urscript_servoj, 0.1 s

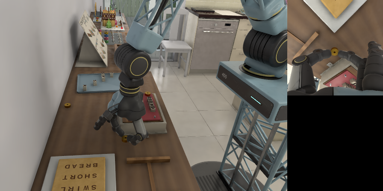R joints -14 34 -2 119 -4 25 68, 618 115 43, 4 -4 -100, 61 -79 5, 18, tips 0 -23 158, 30 106 171, 0 18 160, -30 107 170. Torso joints 531. Base. Camera 728 715 545, -23 -84 -48, -97 23 7
servoj([-0.2473, 0.5914, -0.0287, 2.0833, -0.0646, 0.4370, 1.1916])
rq_move(225)
set_thumb([0.000, -0.023, 0.158])
set_index([0.030, 0.106, 0.171])
set_middle([0.000, 0.018, 0.160])
set_ring([-0.030, 0.107, 0.170])
set_torso([0.531])
set_base([0.000, 0.000, 0.0000])

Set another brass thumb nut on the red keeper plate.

servoj([-0.1755, 0.5032, 0.0452, 2.1052, -0.1188, 0.4966, 0.9923])
rq_move(250)
set_thumb([0.000, -0.019, 0.157])
set_index([0.030, 0.103, 0.173])
set_middle([0.000, 0.013, 0.158])
set_ring([-0.030, 0.099, 0.174])
set_base([0.000, 0.000, 0.0004])
